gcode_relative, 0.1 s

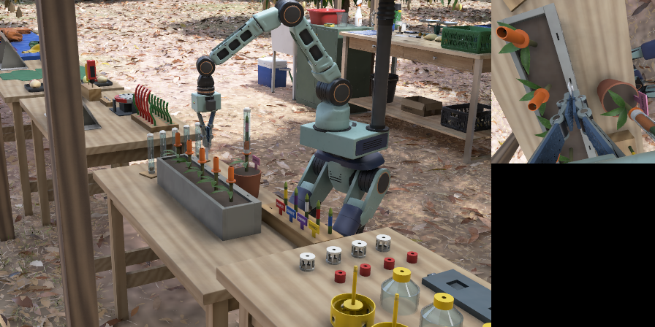R 471 -228 911, -1 0 -100, -97 26 1, 2. Camera 1863 1502 1550, -64 -70 -31, -74 67 1

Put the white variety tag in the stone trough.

G91 G1 X-0.2 Y-3.4 Z-5.8 A0.0 B0.0 C0.0 S0.2
